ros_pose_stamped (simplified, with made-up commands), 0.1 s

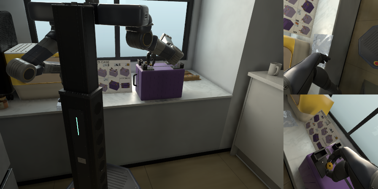R 642 -130 979, 1 1 -100, 49 87 1, 20, tips 15 30 124, 24 64 125, 6 65 125, -10 43 56, -22 42 51. L 128 306 812, -44 26 -86, -90 -4 44, 96, tips 15 12 123, 21 -106 124, 4 -106 125, -13 -107 122, -28 -104 102. Base. Camera -821 -504 1392, 87 26 -41, 30 -95 3
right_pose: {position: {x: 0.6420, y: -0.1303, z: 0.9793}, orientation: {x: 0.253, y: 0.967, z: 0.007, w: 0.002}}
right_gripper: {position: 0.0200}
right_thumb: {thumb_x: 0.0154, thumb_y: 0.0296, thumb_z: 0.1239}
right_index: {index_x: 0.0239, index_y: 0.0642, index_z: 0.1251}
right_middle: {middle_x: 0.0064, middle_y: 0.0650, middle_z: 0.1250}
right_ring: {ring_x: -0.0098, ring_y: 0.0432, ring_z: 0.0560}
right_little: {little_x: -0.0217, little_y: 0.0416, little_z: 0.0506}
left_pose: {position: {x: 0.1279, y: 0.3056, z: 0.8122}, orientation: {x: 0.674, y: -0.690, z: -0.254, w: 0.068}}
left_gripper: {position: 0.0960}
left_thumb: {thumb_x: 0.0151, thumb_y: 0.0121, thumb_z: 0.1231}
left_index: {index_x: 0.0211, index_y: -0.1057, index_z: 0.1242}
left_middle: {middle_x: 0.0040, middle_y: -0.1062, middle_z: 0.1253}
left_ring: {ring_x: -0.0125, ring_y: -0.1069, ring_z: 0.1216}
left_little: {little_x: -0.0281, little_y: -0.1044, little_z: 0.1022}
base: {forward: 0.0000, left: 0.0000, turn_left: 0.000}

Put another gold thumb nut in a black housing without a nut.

right_pose: {position: {x: 0.6421, y: -0.1309, z: 0.9767}, orientation: {x: 0.253, y: 0.967, z: 0.007, w: 0.003}}
right_gripper: {position: 0.0054}
right_thumb: {thumb_x: 0.0161, thumb_y: 0.0405, thumb_z: 0.1209}
right_index: {index_x: 0.0225, index_y: 0.0594, index_z: 0.1241}
right_middle: {middle_x: 0.0062, middle_y: 0.0592, middle_z: 0.1230}
right_ring: {ring_x: -0.0100, ring_y: 0.0426, ring_z: 0.0557}
right_little: {little_x: -0.0210, little_y: 0.0408, little_z: 0.0511}
left_pose: {position: {x: 0.1278, y: 0.3056, z: 0.8122}, orientation: {x: 0.674, y: -0.690, z: -0.255, w: 0.069}}
